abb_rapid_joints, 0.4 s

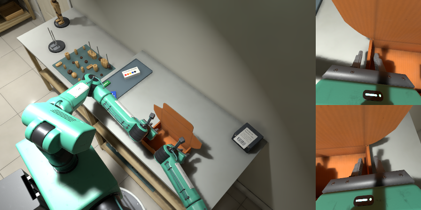R joints 48 30 -83 113 11 -87 69, 550 -76 70, 65 -4 -76, 15 -97 18, 36. L joints 53 35 -90 119 14 -96 88, 518 146 70, 61 22 -76, 13 -98 -18, 36. Torso joints 714. Base. Camera 88 -427 1380, 35 43 -83, 79 -62 0
T_ROB_R: MoveAbsJ [48.1,29.6,-82.7,113.4,10.7,-87.3,69.4], vmax, fine, tool0;
T_ROB_R: g_MoveTo 35.6;
T_ROB_L: MoveAbsJ [52.8,35.3,-90.5,118.9,13.6,-96.4,88.3], vmax, fine, tool0;
T_ROB_L: g_MoveTo 35.8;
Set_torso [714.2];
Set_base [0.0,0.0,0.0];

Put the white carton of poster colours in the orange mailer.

T_ROB_R: MoveAbsJ [50.9,40.8,-80.9,122.2,16.2,-73.7,61.4], vmax, fine, tool0;
T_ROB_L: MoveAbsJ [54.8,47.9,-88.7,130.9,16.5,-96.1,86.6], vmax, fine, tool0;
Set_base [0.0,0.1,0.0];
